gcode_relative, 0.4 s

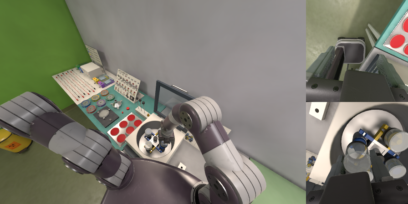R 312 19 1026, -1 0 -100, -29 96 0, 54. L 102 485 1067, 0 1 -100, 98 -18 0, 94. Base. Camera 18 24 1731, 66 18 -73, 26 -97 0

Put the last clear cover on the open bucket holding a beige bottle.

T1 G91 G1 X-0.6 Y-0.4 Z-5.2 A0.0 B0.0 C0.0 S50.3
